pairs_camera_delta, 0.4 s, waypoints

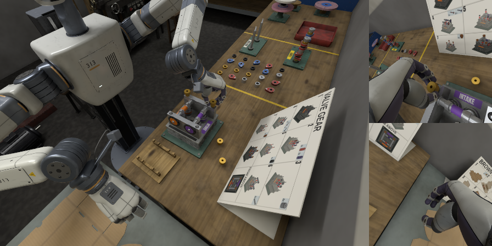R -138 225 492, 6 59 80, 83 42 -37, 24, tips 15 27 124, 23 66 126, 7 67 125, -9 40 66, -21 39 59. L 108 -80 664, 6 59 80, -96 25 -11, 19, tips 15 -30 124, 24 -63 125, 6 -63 125, -10 -40 61, -21 -40 55. Camera 657, -6 -59 -80

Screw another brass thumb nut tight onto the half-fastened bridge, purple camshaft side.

R: position x=+0 y=+0 z=+0 rotation rx=+0.0 ry=+0.0 rz=+0.0 grip=+1 thumb thumb_x=+0 thumb_y=+0 thumb_z=+0 index index_x=+0 index_y=+0 index_z=+0 middle middle_x=+0 middle_y=+0 middle_z=+0 little little_x=+0 little_y=+0 little_z=-1 | L: position x=+0 y=+0 z=+0 rotation rx=+3.2 ry=+29.2 rz=+40.3 grip=-15 thumb thumb_x=+0 thumb_y=-11 thumb_z=-3 index index_x=-1 index_y=+4 index_z=-1 middle middle_x=+0 middle_y=+6 middle_z=-2 ring ring_x=+0 ring_y=-1 ring_z=-4 little little_x=+0 little_y=-1 little_z=-3
